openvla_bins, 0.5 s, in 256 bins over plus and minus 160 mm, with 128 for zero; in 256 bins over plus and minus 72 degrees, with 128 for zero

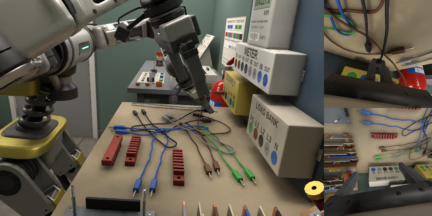R 56 -53 482, 37 84 38, -22 -32 92, 110. L 173 4 916, 59 69 41, -26 -32 91, 12. Base. Camera 334, 4 -95 -32

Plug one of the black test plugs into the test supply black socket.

128 128 128 128 128 128 255 128 73 154 129 157 122 0 128 128 128
